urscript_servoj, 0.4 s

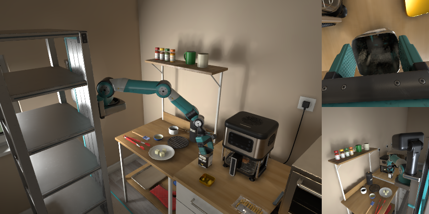R joints 48 85 56 17 19 -148, 598 -620 176, 0 -42 -91, -100 -2 1, 73. Torso joints 918. Camera -370 -1222 950, 63 67 -39, 72 -69 -2
servoj([0.8354, 1.4865, 0.9718, 0.3041, 0.3333, -2.5811])
rq_move(56)
set_torso([0.918])

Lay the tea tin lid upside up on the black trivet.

servoj([0.8253, 1.5233, 0.9152, 0.3088, 0.3511, -2.5789])
rq_move(69)
